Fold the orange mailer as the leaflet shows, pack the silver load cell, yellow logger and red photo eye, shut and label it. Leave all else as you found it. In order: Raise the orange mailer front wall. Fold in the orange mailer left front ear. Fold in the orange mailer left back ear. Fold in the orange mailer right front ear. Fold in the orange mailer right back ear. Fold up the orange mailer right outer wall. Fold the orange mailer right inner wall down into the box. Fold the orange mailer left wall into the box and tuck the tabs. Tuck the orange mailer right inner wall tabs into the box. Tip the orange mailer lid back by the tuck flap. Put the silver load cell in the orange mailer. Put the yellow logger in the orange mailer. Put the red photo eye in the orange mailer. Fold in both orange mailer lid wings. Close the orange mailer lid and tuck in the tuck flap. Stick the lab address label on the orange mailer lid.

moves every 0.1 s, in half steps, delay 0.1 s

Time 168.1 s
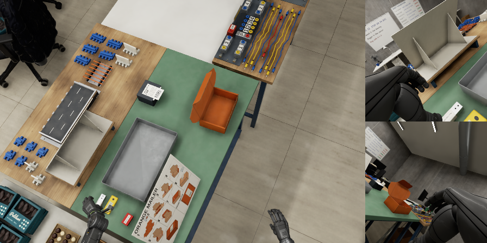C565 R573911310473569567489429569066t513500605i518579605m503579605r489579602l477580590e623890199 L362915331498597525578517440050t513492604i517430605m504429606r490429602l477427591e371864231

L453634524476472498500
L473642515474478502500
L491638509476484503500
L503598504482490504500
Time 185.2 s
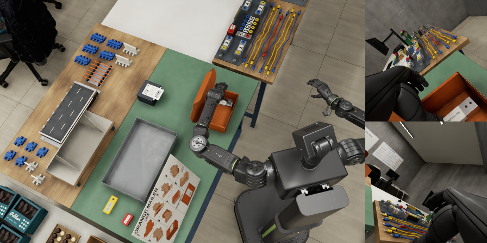C565 R643912479452569554467429562066t513500605i518579605m503579605r489579602l477580590e726890390 L528928487505599512468513406061t513498605i517424606m503425605r490426603l476423591e493887390

L519378419524470502500l501500500
L503382415522472501500
L488384414520472502500l500501501
L481386410520474502500l499500500
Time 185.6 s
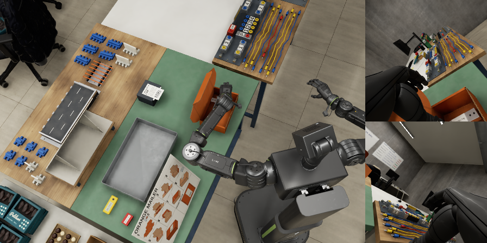C565 R643911479452569554467429562066t513500605i518579605m503579605r489579602l477580590e726890390 L532907474499596527485526405064t513499605i518423605m503423605r490422602l477422590e485882379

L479386409520474502500l499499500
L479392413519476503500
L485424439512484502500l500498499
hold
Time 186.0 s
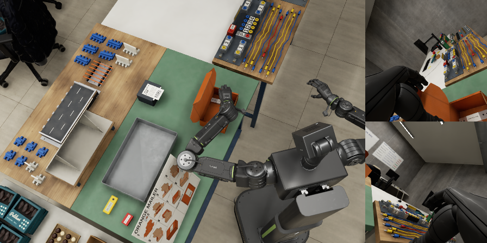C565 R643911479452569554467429562066t513500605i518579605m503579605r489579602l477580590e726890390 L528887459493592538500538408064t513499605i518423605m503423605r490422602l477422591e480875368

L498490492
hold
hold
hold
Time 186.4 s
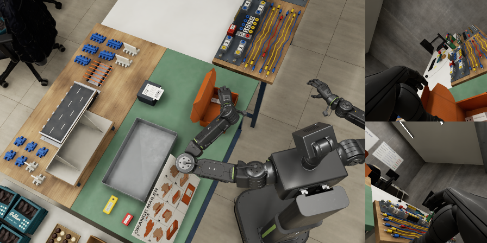C565 R643912479452569554467429562066t513500605i518579605m503579605r489579602l477580590e726890390 L527882456491591540503540409064t513499605i518423605m503423605r490422602l478424591e479873366

hold
L500498496
L500500496
hold
hold
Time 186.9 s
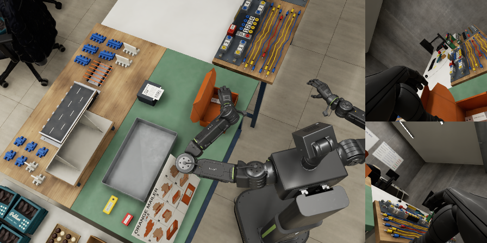C565 R643911479452569554467429562066t513500605i518579605m503579605r489579602l477580590e726890390 L527882455491591540503540409064t513499605i518423605m503423605r490422602l478424591e479873366

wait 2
B498502499
B493506498
B488510496
B483514494
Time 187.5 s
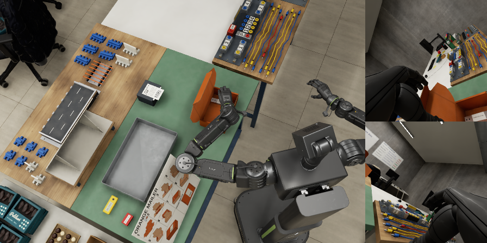C565 R643912478452569554467429562066t513500605i518579605m503579605r489579602l477580590e725890389 L527883455491591540503540408064t513499605i518423605m503423605r490422602l478424591e478873364

B478518493
B474522491
B470525490
B466529488
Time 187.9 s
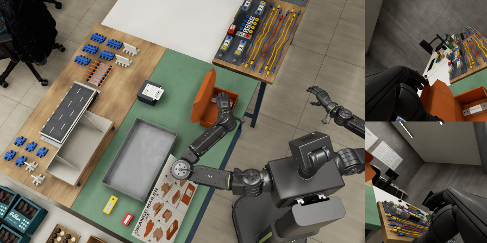C565 R640911466453569555469429563066t513500605i518579605m503579605r489579602l477580590e721890376 L524882445492591540501540408064t513499605i518423605m503423605r490422602l478424591e473873356

B462532487
B459535486
B456538485
B453540484
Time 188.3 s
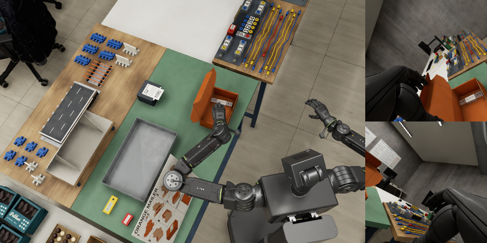C565 R635912447456569557471429564066t513500605i518579605m503579605r489579602l477580590e712890353 L518882430493591540497540408064t513499605i518423605m503423605r490422602l478424591e464873343

B450542483
B448544482
B447546481
B446547481
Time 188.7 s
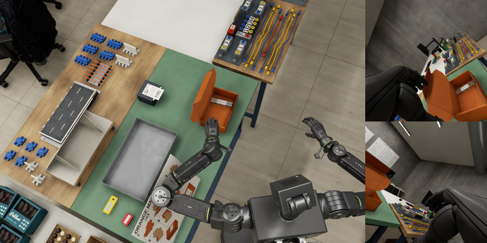C565 R627912420459569559474429565066t513500605i518579605m503579605r489579602l477580590e700890322 L510882410495591541492540409064t513499605i518423605m503423605r490422602l478424591e451873326

B445547481
B444547481
B444548481
B445548481
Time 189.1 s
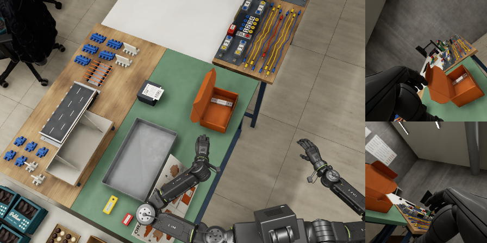C565 R617911391462569561478429567066t513500605i518579605m503579605r489579602l477580590e683890289 L498883387498591541487540409064t513499605i518423605m503423605r490422602l478424591e436873307

B446546481
B447545482
B448544483
B451542483
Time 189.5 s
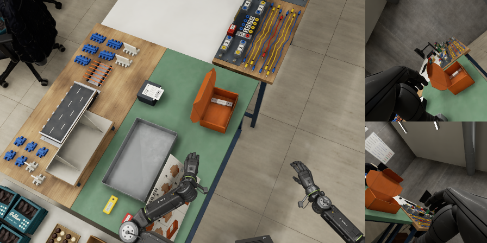C565 R604911363466569563482429568066t513500605i518579605m503579605r489579602l477580590e665890258 L486882366500591541482540410064t513499605i518423605m503423605r490422602l478424591e419873290

B454539484
B456537485
B459535486
B463532487
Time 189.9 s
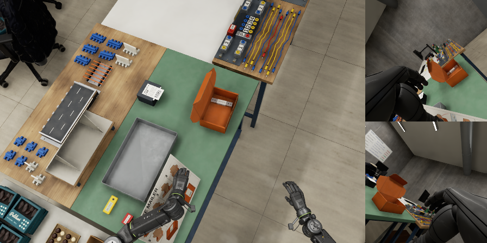C565 R593911339469569565485429569066t513500605i518579605m503579605r489579602l477580590e648890232 L475882348502591541478540411064t513499605i518423605m503423605r490422602l478424591e404873275

B467528489
B471524490
B475521491
B479517493
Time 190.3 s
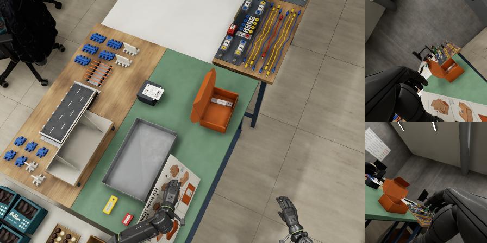C565 R583911323471569566488429569066t513500605i518579605m503579605r489579602l477580590e635890213 L466882336504591541475540412064t513499605i518423605m503423605r490422602l478424591e393873266

B484513495
B489509497
B494505498
hold
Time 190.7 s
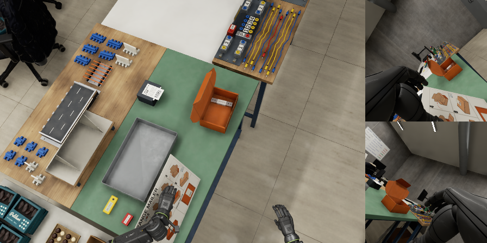C565 R578911315472569567489429569066t513500605i518579605m503579605r489579602l477580590e629890204 L461882329505591541473540413064t513499605i518423605m503423605r490422602l478424591e387873261

hold
hold
hold
hold
